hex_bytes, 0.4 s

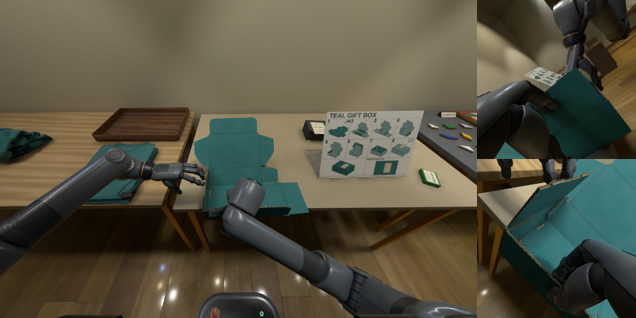R -12 539 272, 3 99 -16, -23 17 96, 0, tips 17 40 123, 24 55 125, 6 53 124, -13 49 120. L -179 487 347, 48 87 8, -86 49 -13, 91, tips 17 9 123, 28 -97 126, 6 -101 125, -18 -102 121. Base. Head 0 45. Camera 1379, 0 71 71, 100 0 0

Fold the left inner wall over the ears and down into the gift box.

800800800800800800FFF80080080080080080080080080080080080081670887680080080078580E6498277E69008158008898058048637FE800800800800800
